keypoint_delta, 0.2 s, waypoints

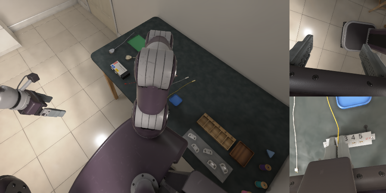R 101 825 366, 28 93 25, 66 0 -75, 7. L -381 553 230, 28 93 22, 76 -7 -65, 94. Camera 866, 0 90 45, 100 0 0

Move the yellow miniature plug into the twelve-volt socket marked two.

R500500499505501496496501506 L500500500500500500500500500
